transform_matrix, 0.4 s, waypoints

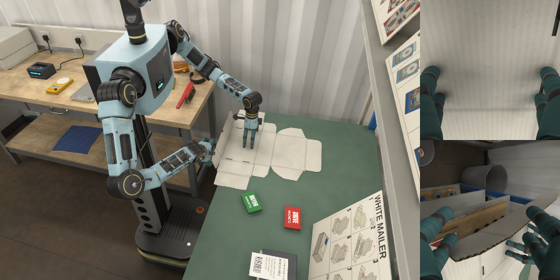R 271 2 923, 3 71 -70, 3 70 71, 83, tips 19 -50 131, 19 50 131, -19 50 131, -19 -50 131. L 436 191 875, 0 0 -100, 6 100 0, 112, tips 18 66 132, 19 -66 131, -19 -66 131, -19 66 131. Base. Camera 563 -888 1846, -22 71 -67, 97 25 -6
right matrix: -0.999 0.031 0.033 0.271 0.045 0.703 0.710 0.002 -0.001 0.710 -0.704 0.923; gripper: 0.083; thumb: 0.019 -0.050 0.131; index: 0.019 0.050 0.131; middle: -0.019 0.050 0.131; ring: -0.019 -0.050 0.131
left matrix: -0.998 0.055 0.003 0.436 0.055 0.998 0.000 0.191 -0.003 0.000 -1.000 0.875; gripper: 0.112; thumb: 0.018 0.066 0.132; index: 0.019 -0.066 0.131; middle: -0.019 -0.066 0.131; ring: -0.019 0.066 0.131
base: 0.000 0.000 0.000

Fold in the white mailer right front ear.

right matrix: -1.000 0.016 0.019 0.348 0.025 0.709 0.705 0.013 -0.002 0.705 -0.709 0.926; gripper: 0.084; thumb: 0.019 -0.049 0.131
left matrix: -0.998 0.061 -0.002 0.435 0.061 0.998 -0.001 0.191 0.002 -0.001 -1.000 0.864; gripper: 0.101; thumb: 0.019 0.061 0.134; index: 0.019 -0.063 0.132; middle: -0.019 -0.063 0.132; ring: -0.019 0.060 0.133
